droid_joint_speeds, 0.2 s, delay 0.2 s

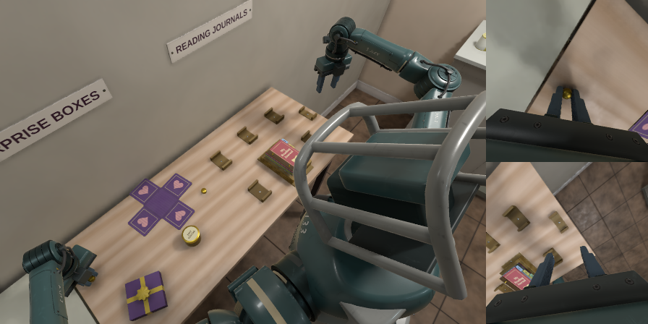R joints 116 64 -107 82 -80 99 -149, 478 -430 178, 0 -2 -100, -24 -97 2, 51. L joints 107 77 -120 81 -84 76 -147, 432 533 15, 1 1 -100, 51 -86 0, 17. Torso joints 299. Base. Camera 33 274 822, 46 -34 -82, -60 -80 -1

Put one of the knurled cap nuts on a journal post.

[0.00, 0.00, 0.00, -0.01, 0.00, 0.01, 0.00, 0.54, 0.72, 0.00, -0.25, 0.09, 0.05, 0.47, 0.28, 0.92, -0.004, 0.000, 0.000, 0.00]
